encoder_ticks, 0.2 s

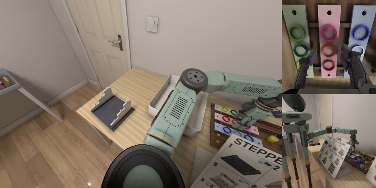R joints 25 101 96 74 78 88 18, 520 -541 848, 0 0 -100, -90 43 0, 64. Torso joints 618. Base. Camera 236 4 1348, 69 3 -73, 5 -100 0
2328,3195,3135,2888,2938,3048,2248,64,618,0,0,2048

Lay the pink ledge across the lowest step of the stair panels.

2327,3183,3144,2892,2947,3035,2246,64,618,0,0,2048
